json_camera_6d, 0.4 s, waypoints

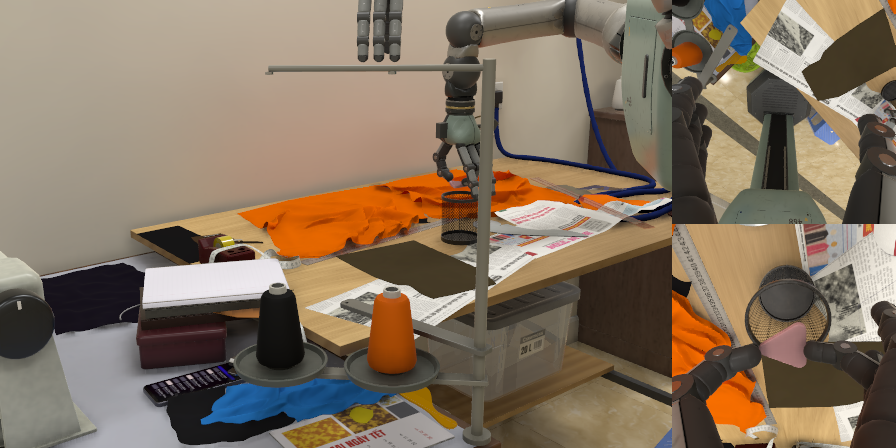R 254 -85 1713, 1 96 27, 55 22 -81, 33, tips 0 -27 129, 23 77 145, 0 23 131, -23 80 145. L 72 -269 1247, 2 96 28, 15 -28 95, 126, tips 0 76 145, 23 -74 147, 0 -74 147, -23 -74 147. Camera 526, -2 -96 -28
{"right": {"position": [0.254, -0.085, 1.713], "rotation": [0.837, -0.155, 0.525, 0.548, 0.225, -0.806], "gripper": 0.033, "thumb": [0.000, -0.027, 0.129], "index": [0.023, 0.077, 0.145], "middle": [0.000, 0.023, 0.131], "ring": [-0.023, 0.080, 0.145]}, "left": {"position": [0.072, -0.269, 1.247], "rotation": [-0.989, -0.022, 0.149, 0.149, -0.277, 0.949], "gripper": 0.126, "thumb": [0.000, 0.076, 0.145], "index": [0.023, -0.074, 0.147], "middle": [0.000, -0.074, 0.147], "ring": [-0.023, -0.074, 0.147]}}

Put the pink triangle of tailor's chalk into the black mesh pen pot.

{"right": {"position": [0.259, -0.080, 1.718], "rotation": [0.838, -0.159, 0.522, 0.546, 0.227, -0.807], "gripper": 0.018, "thumb": [0.000, -0.023, 0.127], "index": [0.023, 0.077, 0.145], "middle": [0.000, 0.016, 0.128], "ring": [-0.023, 0.080, 0.145]}, "left": {"position": [0.072, -0.269, 1.247], "rotation": [-0.989, -0.024, 0.149, 0.150, -0.278, 0.949], "gripper": 0.126, "thumb": [0.000, 0.076, 0.145], "index": [0.023, -0.074, 0.147], "middle": [0.000, -0.074, 0.147], "ring": [-0.023, -0.074, 0.147]}}
